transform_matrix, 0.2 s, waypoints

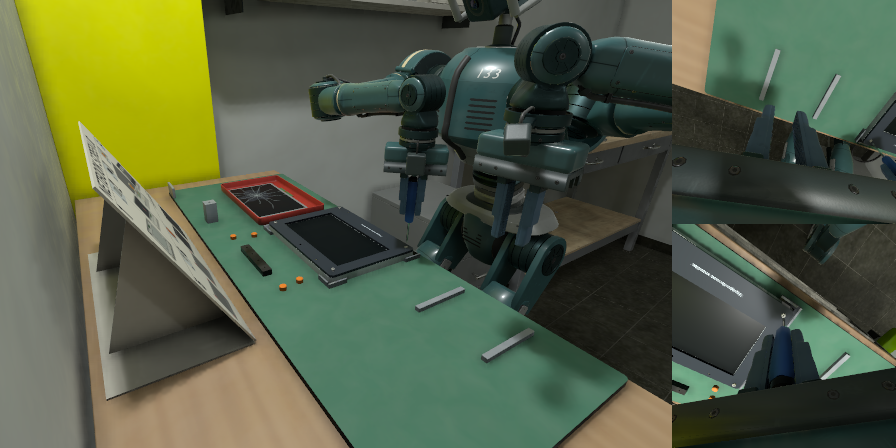R 333 111 117, 0 0 -100, -78 62 0, 17. L 374 360 182, 0 0 -100, 21 -98 0, 22. Base. Camera 793 647 392, -44 -80 -41, -88 48 2
right matrix: -0.621 -0.784 0.001 0.333 -0.784 0.621 0.002 0.111 -0.002 0.000 -1.000 0.117; gripper: 0.017
left matrix: 0.977 0.214 -0.001 0.374 0.214 -0.977 0.001 0.360 -0.001 -0.002 -1.000 0.182; gripper: 0.022
base: 0.000 0.000 0.000

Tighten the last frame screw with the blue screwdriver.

right matrix: -0.622 -0.783 0.001 0.333 -0.783 0.622 0.001 0.110 -0.001 0.000 -1.000 0.122; gripper: 0.000
